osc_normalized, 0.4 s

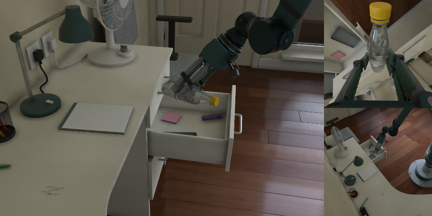R 835 140 338, 34 53 -78, -24 85 47, 59. Camera 10 784 940, 70 -46 -54, -55 -83 -1

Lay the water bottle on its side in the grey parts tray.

[0.117, -0.256, -0.137, -0.141, -0.134, 0.243, 0.42]
